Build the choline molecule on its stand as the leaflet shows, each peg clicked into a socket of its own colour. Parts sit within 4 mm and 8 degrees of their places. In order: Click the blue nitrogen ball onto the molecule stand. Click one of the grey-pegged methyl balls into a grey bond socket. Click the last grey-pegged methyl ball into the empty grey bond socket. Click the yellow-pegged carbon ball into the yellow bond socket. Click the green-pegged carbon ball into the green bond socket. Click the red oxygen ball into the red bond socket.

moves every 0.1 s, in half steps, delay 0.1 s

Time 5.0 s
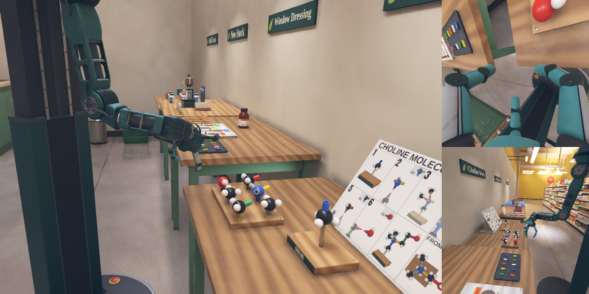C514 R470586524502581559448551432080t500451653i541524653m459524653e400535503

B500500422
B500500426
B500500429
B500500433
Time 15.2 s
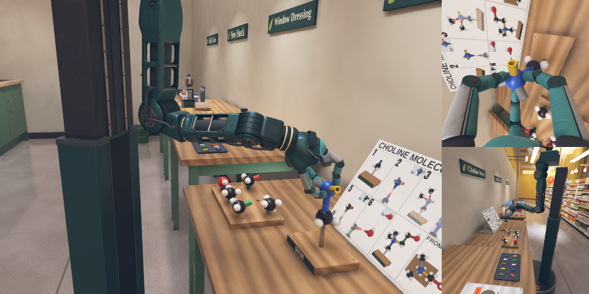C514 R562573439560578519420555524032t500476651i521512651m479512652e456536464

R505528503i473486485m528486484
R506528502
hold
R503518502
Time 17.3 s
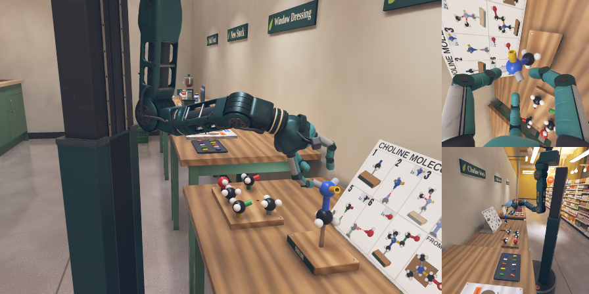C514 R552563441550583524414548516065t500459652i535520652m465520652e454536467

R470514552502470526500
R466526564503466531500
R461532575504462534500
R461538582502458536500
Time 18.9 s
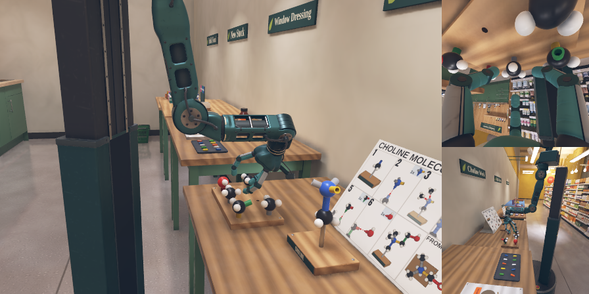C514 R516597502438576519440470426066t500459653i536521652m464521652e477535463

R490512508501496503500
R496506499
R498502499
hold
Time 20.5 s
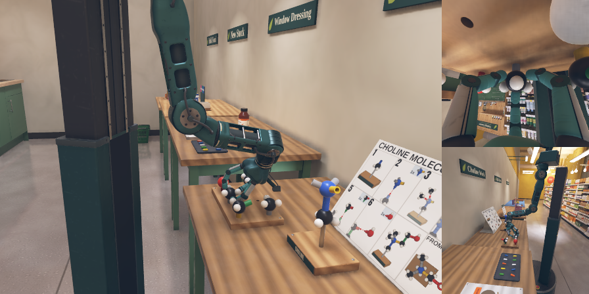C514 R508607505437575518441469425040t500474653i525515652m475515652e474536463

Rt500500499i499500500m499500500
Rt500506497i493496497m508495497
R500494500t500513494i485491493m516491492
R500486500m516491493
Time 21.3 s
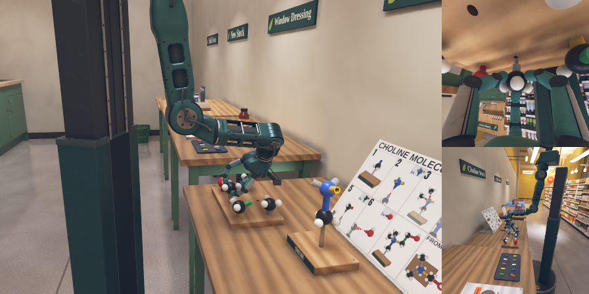C514 R508600504439578516441470425036t500476652i524514652m476514652e471536462

R525456456477476477500t500514494i482490492m518490492
R532454447471472471500t500516493i480489491m520489491
R534454436466468467500i480488490m521488490
R537454428465466466500
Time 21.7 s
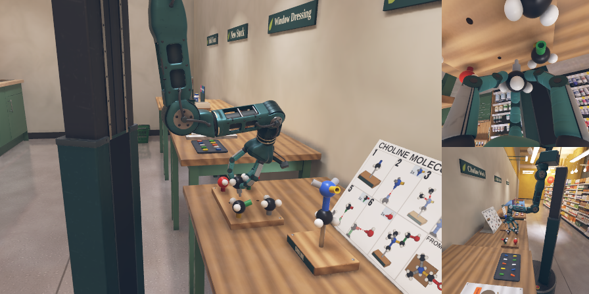C514 R515590492456589489450465420035t500476652i523513652m476514652e469536462

R539454422462464464500
R541454419460462463500
R542454420460462463500
R542454420460464463500
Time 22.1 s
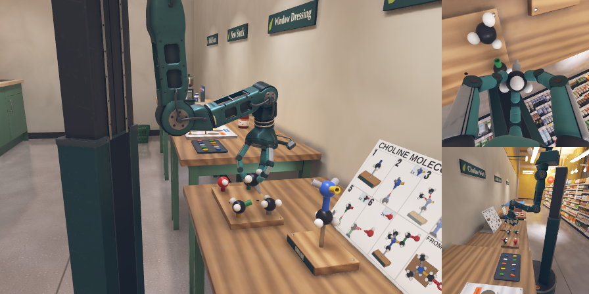C514 R526579471493588452462453420035t500476652i523513652m477514652e465536460

R541456422460464463500
R539458425460466466500
R536460433463468470500
R533466440466472472500
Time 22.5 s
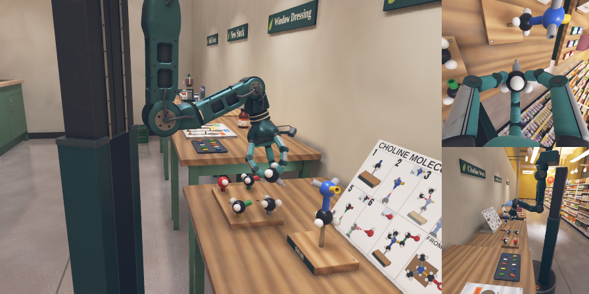C514 R535570455527569433468440426035t500476652i523513652m477514652e456536457

R531474451471476475500
R526480462476480481500
R520490477487488491500t500514494i483490492m517490492
R514500490t500511495i486492494m514492494
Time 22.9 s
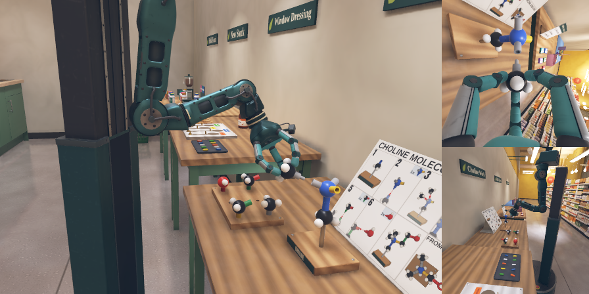C514 R540566448541556428469434431035t500476652i523514652m476514652e450535455

R511502498
hold
R500502500
hold
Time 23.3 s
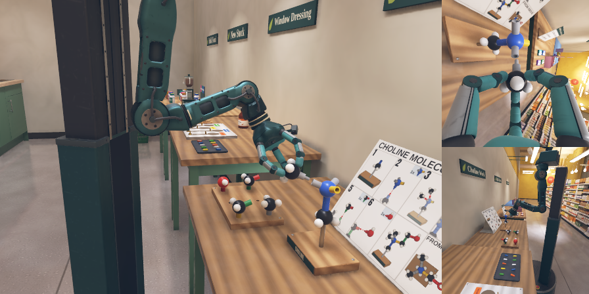C514 R542566448542556428470434431036t500476652i523514652m476514652e451535455

hold
hold
R506506502498502499500
R511510502
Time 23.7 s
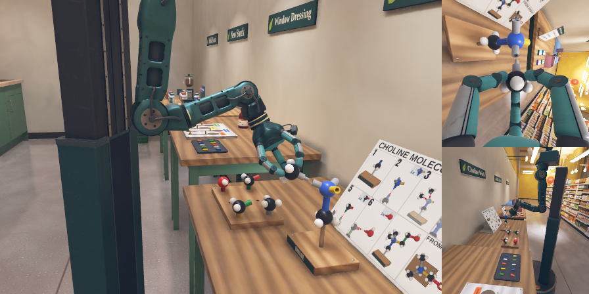C514 R542567448541555428469434432036t500476652i523514652m476514652e452535455

R509506501
R506502499
R507502497
R509504497
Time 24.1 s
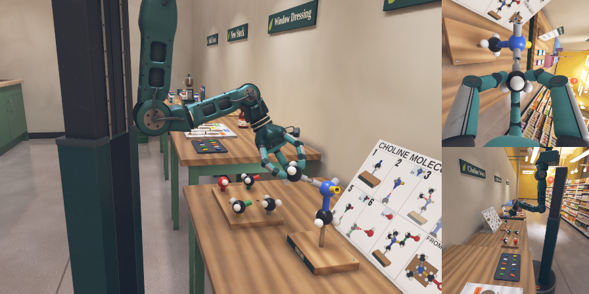C514 R543568448541555427469434432036t500476652i523514652m476514652e453536456

R515504496
R518506495
R516508494
R513506495
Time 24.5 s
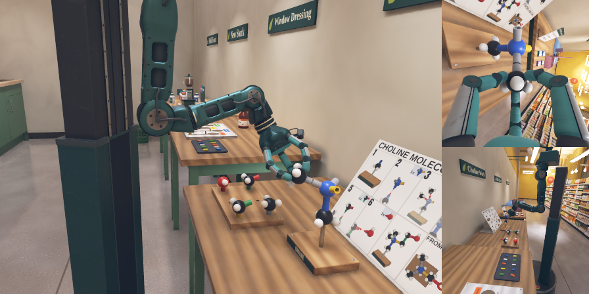C514 R547569447541555427468434432036t500476652i524514652m476514652e455536457

R509504494i485492494m516491493
Rt500513495i482491492m519489492
R504504498t500515494i480489491m521488490
R500502500t500516494i479489490
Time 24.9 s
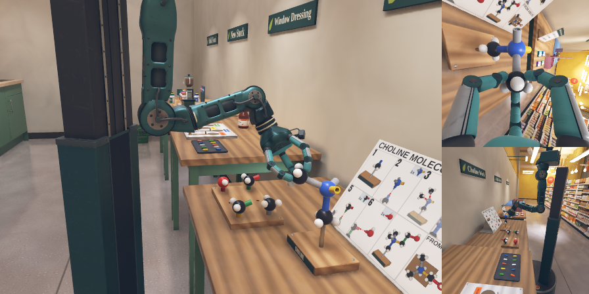C514 R547569447541555427468434432036t500476652i523513652m476514652e456536457

R497500501i479489490
R494498501i479489490
R494498501
Rt500514494i481490491m519489491
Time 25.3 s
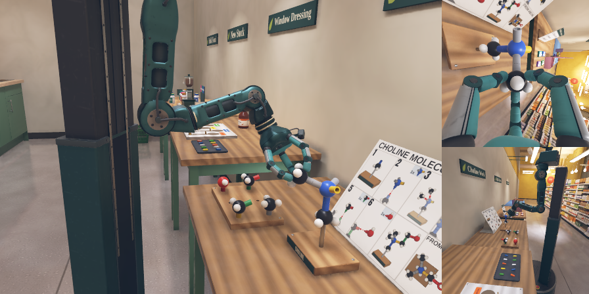C514 R546569447541555427469434432035t500476652i523514652m477513652e455536457

Rt500516493i479489490m521488490
Ri479489490
Rt500512495i484492493m516491493
R497500501t500504498i494497498m505497498
R499498502t500499500i501500500m499500500
R498496506t500499500m499501500
R495492511t500498500i501501500m499501500
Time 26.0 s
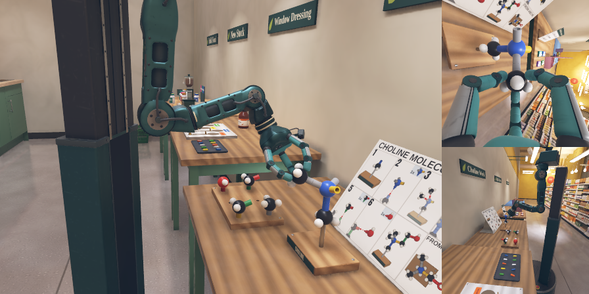C514 R546568448541555427469434432039t500474652i525515652m475514652e455536457

R489486519t500498500i502501500m498501500
R485482526t500493500i505503500m495503500
R481476531t500488500i510506500m490506500
R480474537503500499500t500487500i510506500m490506500
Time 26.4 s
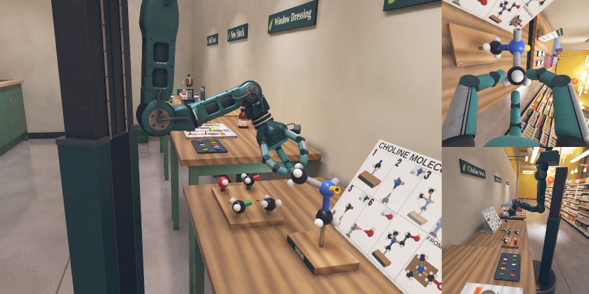C514 R543564454541555428469434432056t500465652i532518652m468518652e455536456

R480482540513504502500i506504500m494504500
R483496542525508505500
R488510543537512510500
R490522539546514514500
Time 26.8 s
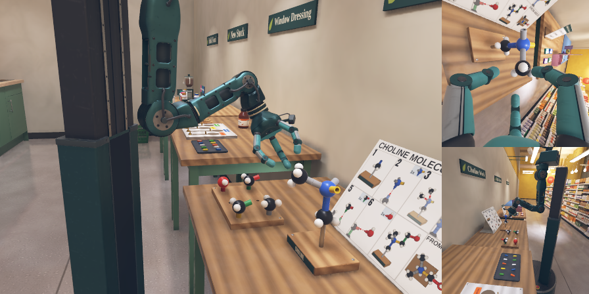C514 R539564463534571438467448421066t500459652i536521652m464521652e458536457

R492532536553518514500
R495538533558520515500
R498546528561520517500
R500552522562520518500
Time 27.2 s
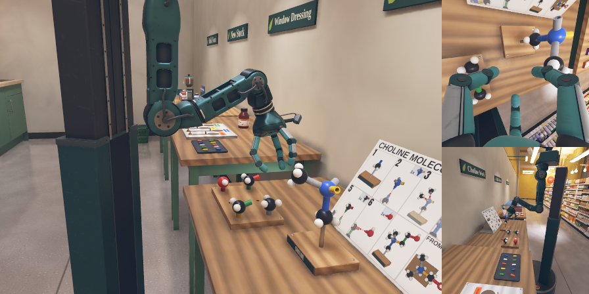C514 R538574471517594471459480411066t500459652i536521652m464521652e459536459

R501554520562522518500
R500554517562522518500
R500554514562522516500
R499554512560522514500
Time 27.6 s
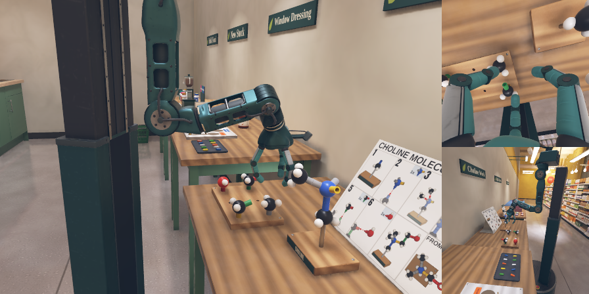C514 R537586475503599515445514418066t500459652i536521652m464521652e460536460

R499552512556522514500
R499546509549520514500
R497540508541518511500
R498532506532514507500
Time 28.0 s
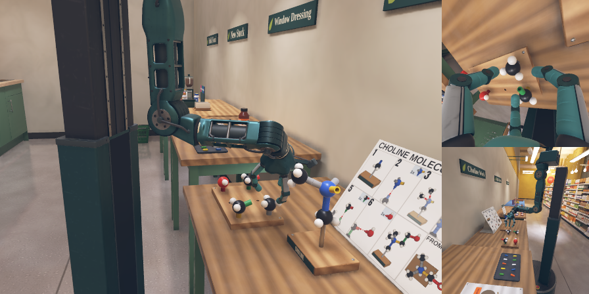C514 R537594478499589545433532433066t500459652i536521652m464521652e464536460

R498522506517508504500
R499512504
R499506504500500500500
hold
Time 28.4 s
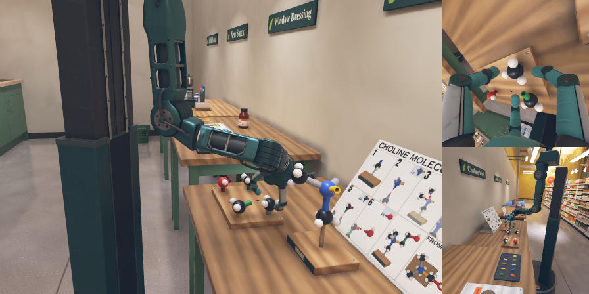C514 R537597479499586552430536439066t500459652i536521652m464521652e465536459

R500500500
hold
R500502500t500503500i498499500m502499500
R500512507t500505500i496498500m504498500
R499524516
R498532521t500505500i496498500m504498500
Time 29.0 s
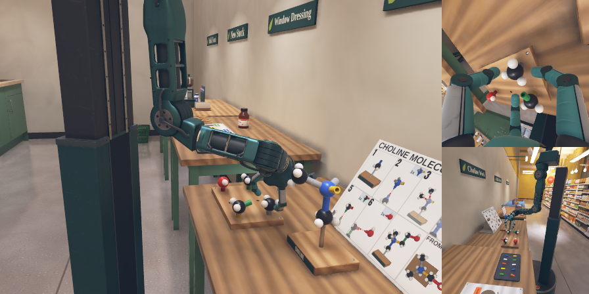C514 R537599480499586551430536438061t500462652i534519652m466519652e465536459

R500534522t500505500i496498500m504498500
R500528517t500505500i496498500m504498500
R499520512t500505500i496498500m504498500
R500510507t500505500i496498500m504498500
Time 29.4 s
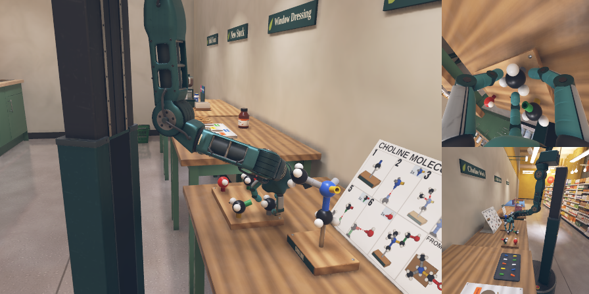C514 R536606484499586551430536438048t500469652i529517652m471517652e466536459

R501504503t500505500i496498500m504498500
Rt500505500i496498500m504498500
Rt500505500i496498500m504498500
Rt500499500i496498500m499500500
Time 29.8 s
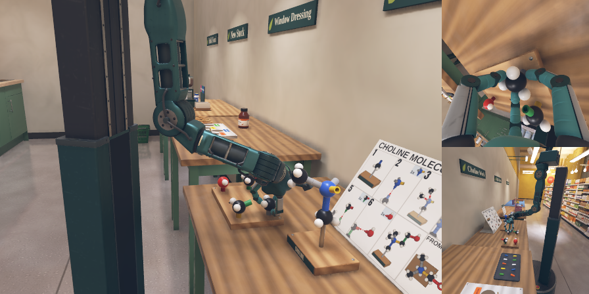C514 R537607485499586551430536438039t500474653i525514652m475515652e467536459

Rt500503499i497498499m504498499
Rt500510496i489494495m512493495
R500494500t500514495i485492493m517490493
R500486500
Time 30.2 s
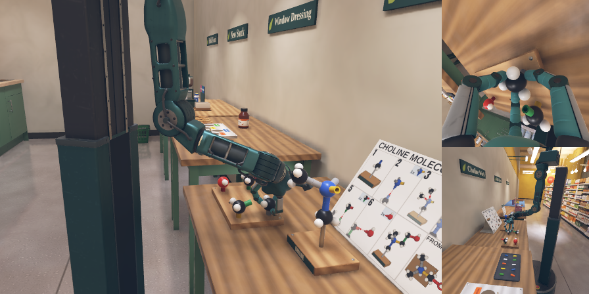C514 R537606485499586551430536438037t500475652i523513652m476514652e466536459

R500474500m515491493
R499464502500498500500
R501462506497488493500
R505464511493478488500
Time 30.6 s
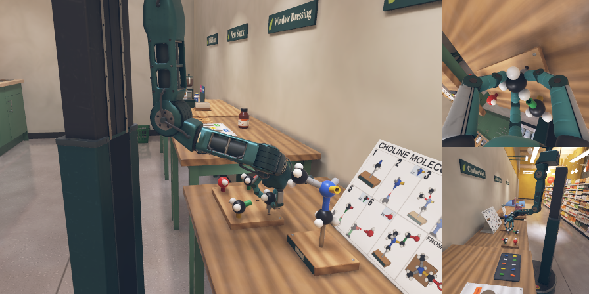C514 R537599485499587550435537434036t500476652i523513652m476514652e464536460

R510468514491470482500
R515470517489462478500
R519474518488456475500
R523478520488452472500
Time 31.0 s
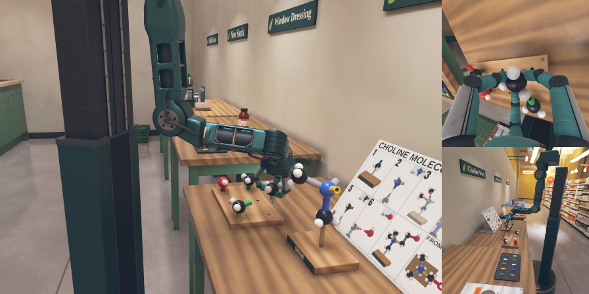C514 R540593489501591542463539416036t500476652i523513652m476514652e468536459

R525486520489448470500
R528490519490446472500
R531498519491444470500t500512495i485491493m516490493
R532504517491442470500t500514494i483490492m518489492
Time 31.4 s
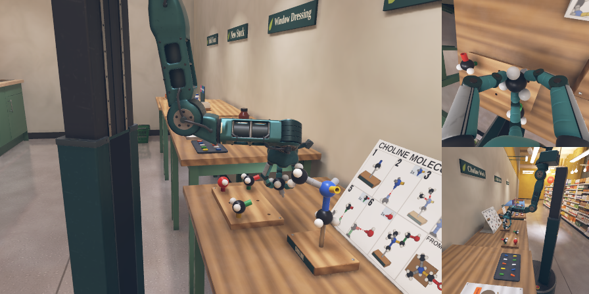C514 R545591492505593536503536407036t500476652i523513652m476514652e478535459

R533510515494440469500t500516493i481489491m520488490
R534514514496440471500t500517492i480488490m521487489
R534518511498440472500
R533518508499440470500t500516493
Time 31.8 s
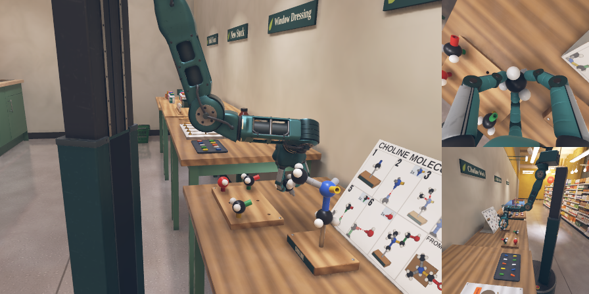C514 R554595495510593537555525420036t500476652i523513652m476514652e491532460

R530518506499438470500
R528518505500438471500
R526516501501438474500
R524514497501436474500
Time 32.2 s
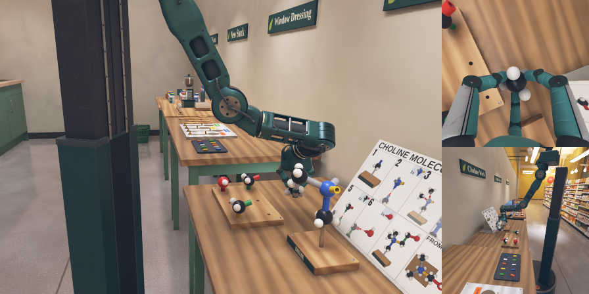C514 R559599496511590542588510454036t500476652i523513652m476514652e505526461

R520508492501436474500
R517500490502436475500
R512494486503434478500
R510490482502434479500
